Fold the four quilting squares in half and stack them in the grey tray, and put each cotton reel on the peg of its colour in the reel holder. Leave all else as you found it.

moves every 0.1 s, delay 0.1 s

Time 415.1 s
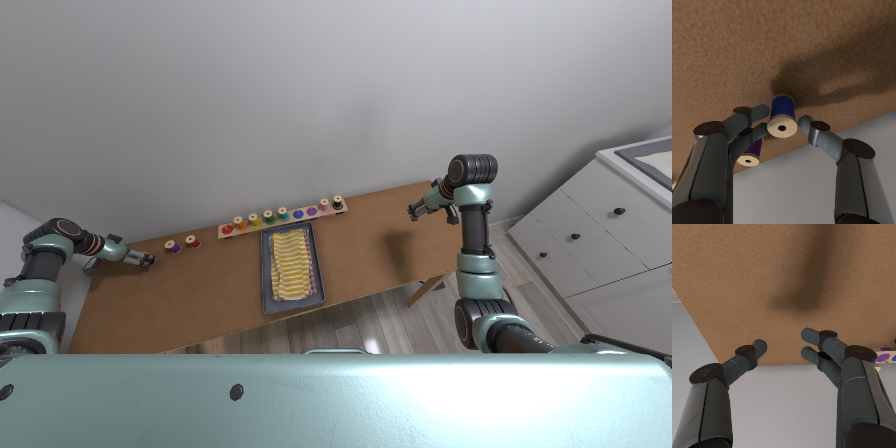C557 R566641354492597524405499470037t500472645i512527647m488527646e575622269 L336674329510597523409500541030t500524645i512477646m488477646e378596255 E500556

Lt500496500i500504500m500504500
Lt500501500i500499500m500504500
Lt500501500i500499500m500505500
Lt500496499i500503499m500502499
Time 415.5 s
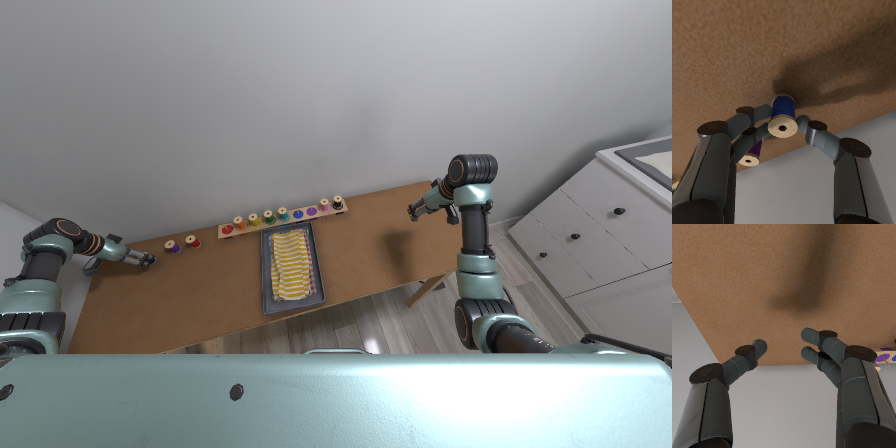C557 R566641354492597524405499470037t500472645i512527647m488527646e575622269 L336674329510597523409500541025t500522645i512479647m488481647e377596255 E500556

Lt500491498i500506499m500503499
L501496499t500493498i500504499m500501499
L501491499i500504499m500503499
L501486498t500494498i500506498m500504498
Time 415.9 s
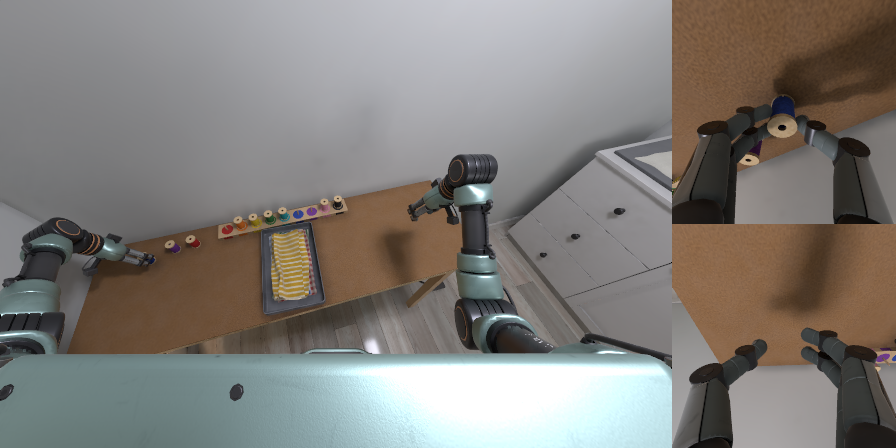C557 R567641354492597524405499470037t500472645i512527647m488527646e575622269 L336673329510597523409500540023t500520645i512479647m488481647e377596255 E500556

L501484498i500507498m500505498
L501482499t500493498
L501481499
L503481499
